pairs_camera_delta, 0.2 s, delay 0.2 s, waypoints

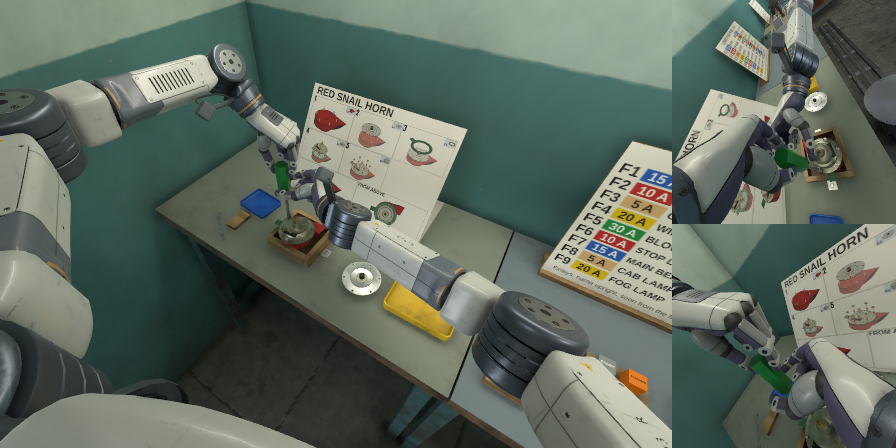R -115 -89 728, -89 -4 46, 35 -69 63, 23, tips 15 21 124, 15 74 126, 6 43 74, -10 40 66, -22 39 59. L -117 -120 700, -1 67 74, -96 -22 19, 11, tips 15 -27 124, 16 -63 125, 7 -44 64, -10 -41 57, -21 -41 52. Base. Head 24 48. Camera 646, 0 -67 -74

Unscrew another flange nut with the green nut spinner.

R: position x=+0 y=+0 z=+0 rotation rx=+0.0 ry=+0.4 rz=+0.5 grip=-1 thumb thumb_x=+0 thumb_y=+0 thumb_z=+0 index index_x=+0 index_y=+0 index_z=+0 middle middle_x=+0 middle_y=+0 middle_z=+0 ring ring_x=+0 ring_y=+0 ring_z=+0 little little_x=+0 little_y=+0 little_z=+0 | L: position x=+0 y=-1 z=+1 rotation rx=+0.3 ry=-29.2 rz=-33.0 grip=-11 thumb thumb_x=+1 thumb_y=-14 thumb_z=-4 index index_x=+2 index_y=+12 index_z=-4 middle middle_x=+0 middle_y=-1 middle_z=-1 ring ring_x=+0 ring_y=-2 ring_z=-1 little little_x=+0 little_y=+0 little_z=-1 | base forward=+0 left=+0 turn_left=+0.0 | head pan=-0.1 tilt=+0.0
